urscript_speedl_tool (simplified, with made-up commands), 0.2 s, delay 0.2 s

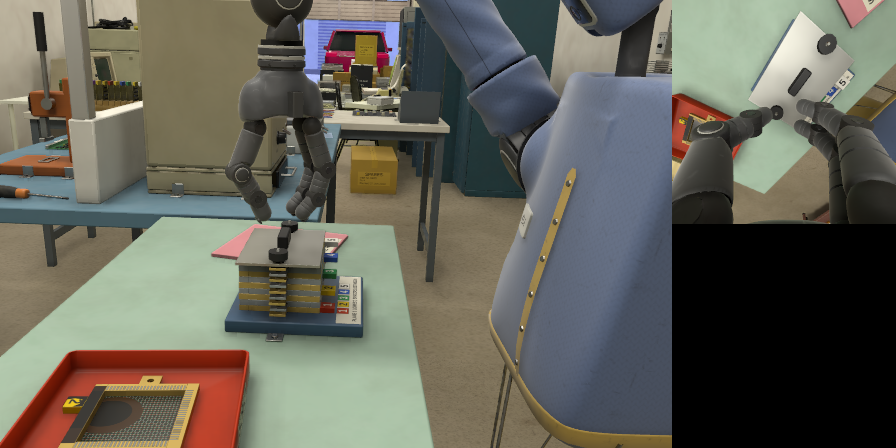R -68 208 773, 0 100 1, 87 0 49, 29, tips 0 -27 177, 15 25 178, -15 25 178. Base. Camera 379, 1 29 96, 100 -3 0

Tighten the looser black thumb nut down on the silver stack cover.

speedl(in_tool([-0.013, -0.020, 0.080, -0.02, 0.01, -1.64]), a=5)
rq_move(205)
set_thumb([0.000, 0.000, 0.000])
set_index([0.000, 0.000, 0.000])
set_middle([0.000, 0.000, 0.000])
set_base([0.000, 0.000, 0.00])
